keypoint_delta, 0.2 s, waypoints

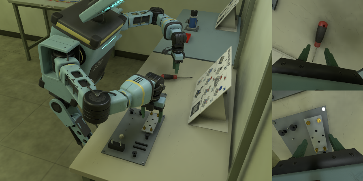R 82 803 925, 0 100 2, 94 1 -35, 72. L 252 786 1365, 0 100 0, -10 0 100, 48. Base. Camera 856, 0 57 82, 100 -1 0

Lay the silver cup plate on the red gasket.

R500520500500500499500500501 L500500500 B500500500
